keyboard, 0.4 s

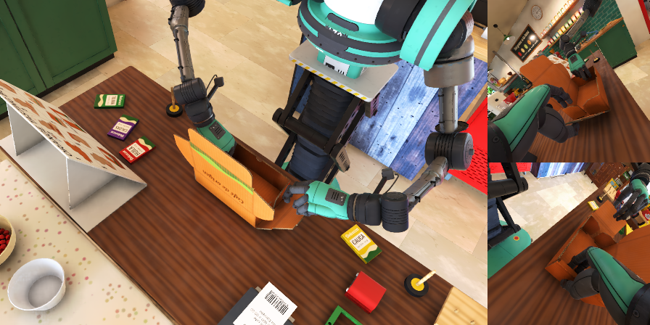R -17 827 640, -11 99 5, 83 12 -54, 2, tips 17 36 124, 21 54 124, 2 52 121, -10 43 55, -22 42 50. L 186 758 451, -38 91 18, 83 42 -37, 42, tips 17 -23 124, 24 -80 125, 6 -80 125, -10 -40 66, -21 -39 60. Base. Camera 1750, 5 80 60, 100 -6 0

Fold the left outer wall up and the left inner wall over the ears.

R> x2 L> d54 r38 s16 k3 e7 l5 z9 thumb -3 10 1
